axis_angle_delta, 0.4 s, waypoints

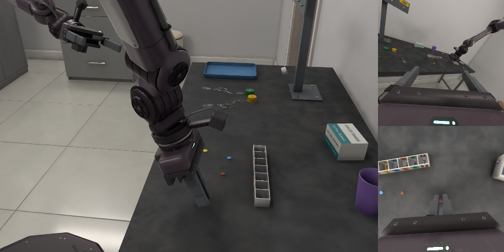R 286 -471 28, 24 -28 -93, -75 -66 0, 9. L 356 67 172, 14 -99 -7, -92 -16 37, 110. Camera -45 -871 464, 53 70 -49, 80 -60 -1

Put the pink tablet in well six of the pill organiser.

right position: 8.0 -2.5 1.9; rotation: -0.10 -0.11 0.99 6.2; gripper: 0.0
left position: 0.0 0.0 0.0; rotation: -0.57 -0.79 0.24 0.1
